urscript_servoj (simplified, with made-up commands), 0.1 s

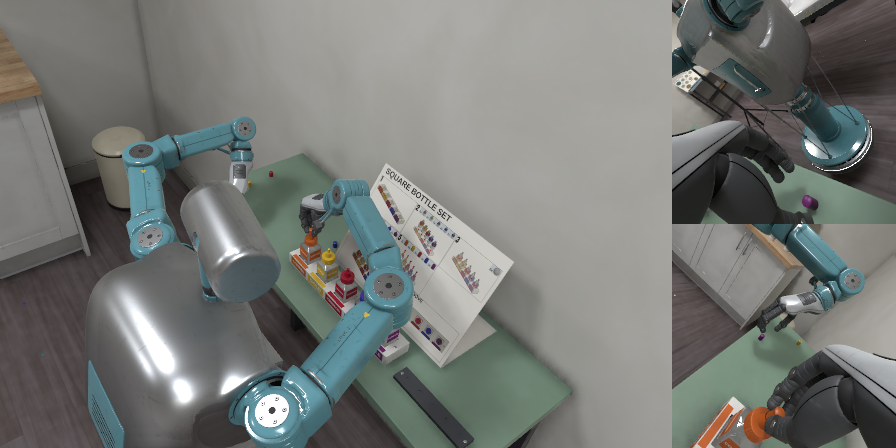R joints 115 -8 -87 66 112 -57 -19, 478 203 131, 1 6 -100, 0 100 6, 3, tips 15 38 124, 24 57 125, 6 56 124. L joints 117 78 -103 82 127 -107 -111, 403 458 53, 0 0 -100, 51 86 0, 44, tips 15 -17 124, 24 -77 126, 7 -76 125. Torso joints 197. Base. Camera -148 -657 1092, 47 58 -66, 81 -59 6
right: servoj([2.0071, -0.1366, -1.5216, 1.1462, 1.9535, -0.9940, -0.3266])
right: rq_move(246)
right: set_thumb([0.015, 0.038, 0.124])
right: set_index([0.024, 0.057, 0.125])
right: set_middle([0.006, 0.056, 0.124])
left: servoj([2.0436, 1.3652, -1.7895, 1.4345, 2.2171, -1.8663, -1.9396])
left: rq_move(138)
left: set_thumb([0.015, -0.017, 0.124])
left: set_index([0.024, -0.077, 0.126])
left: set_middle([0.007, -0.076, 0.125])
set_torso([0.197])
set_base([0.000, 0.000, 0.0000])

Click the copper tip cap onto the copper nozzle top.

right: servoj([2.0036, -0.1366, -1.5234, 1.1474, 1.9510, -0.9918, -0.3266])
right: rq_move(255)
right: set_thumb([0.017, 0.052, 0.119])
right: set_index([0.022, 0.049, 0.123])
right: set_middle([0.006, 0.049, 0.122])
left: rq_move(137)
left: set_thumb([0.015, -0.016, 0.124])
set_base([0.000, 0.000, 0.0001])
